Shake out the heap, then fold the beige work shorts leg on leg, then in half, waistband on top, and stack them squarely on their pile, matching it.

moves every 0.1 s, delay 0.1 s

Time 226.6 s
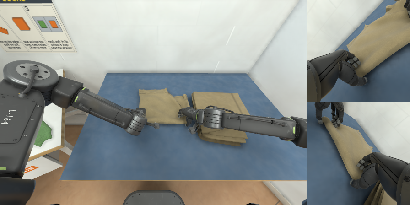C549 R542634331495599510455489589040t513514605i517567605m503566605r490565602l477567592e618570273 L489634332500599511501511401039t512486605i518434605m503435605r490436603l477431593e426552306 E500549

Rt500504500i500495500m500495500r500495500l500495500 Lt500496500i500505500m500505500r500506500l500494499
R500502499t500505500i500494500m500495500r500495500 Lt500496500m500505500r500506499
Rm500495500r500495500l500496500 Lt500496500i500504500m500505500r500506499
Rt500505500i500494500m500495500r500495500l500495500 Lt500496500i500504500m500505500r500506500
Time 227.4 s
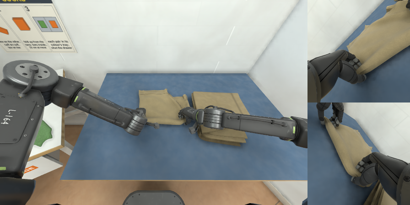C549 R541634332495599510455489589025t513522605i517560606m503559606r489554602l476556592e618570273 L489634333500599512501512401024t513478605i518441605m503442606r490448603l477424591e426552306 E500549

Ri500491499m501494499r500495500l501494500 Lt500494499i500505500m500507499r500506499
Ri500497499m500494499r500494500l501494500 Li500506500m500502499r500507499
R500502498t499506500m500495500r500494500l500494500 Lt500499500i500507500r500507499
Rm500495500r500493499l500495500 Li500505499
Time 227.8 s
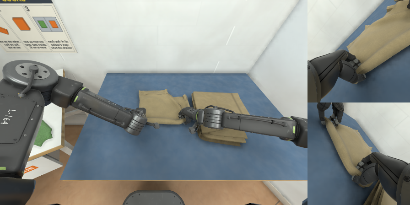C549 R541634332495599510455489589018t513525605i518557606m503555605r489550603l477550592e618570273 L489634333500599512501512401020t513477605i518443606m503445606r489452603l477424591e426552306 E500549

Rt499507500m500499500r500492499l500495500 Lt501486496i499509497m500505499r500499499l500502501
Rt500508499i500499500r500493499l500494500 L500502498t503468487i499518493m500510497l500503501
Rt500509499m500501500r501493499 Lt506457475i499525489m501514495
Rt500508498i500498500m500498500r501504499l500501500 Lt506463476m501512495
